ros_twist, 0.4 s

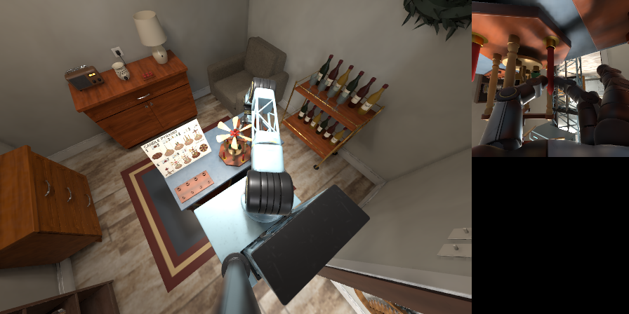R 568 -327 121, -59 49 -64, -66 -75 2, 7, tips 0 -16 175, 30 94 176, 0 14 177, -30 94 176. Camera -6 166 1145, 40 -28 -87, -57 -82 0

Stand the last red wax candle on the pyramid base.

twist: {linear: {x: 0.005, y: 0.000, z: -0.020}, angular: {x: 0.00, y: 0.00, z: 0.00}}
gripper: {position: 0.000}
thumb: {thumb_x: 0.000, thumb_y: 0.000, thumb_z: 0.000}
index: {index_x: 0.000, index_y: 0.000, index_z: 0.000}
middle: {middle_x: 0.000, middle_y: 0.000, middle_z: 0.000}
ring: {ring_x: 0.000, ring_y: 0.000, ring_z: 0.000}
